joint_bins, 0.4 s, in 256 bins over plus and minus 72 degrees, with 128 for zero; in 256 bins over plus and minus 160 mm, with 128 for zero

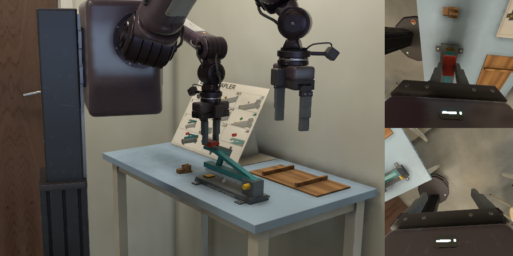R joints -15 127 25 128 -70 31 147, 376 -291 290, 0 0 -100, 0 -100 0, 110. L joints 108 52 -120 132 -71 -1 97, 342 191 139, 0 0 -100, 94 34 0, 30. Torso joints 762. Base. Camera -126 -1305 506, 26 94 -21, 96 -26 0

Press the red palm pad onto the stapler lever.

128 128 128 128 128 128 128 255 127 128 128 127 129 127 127 0 128 128 128 128
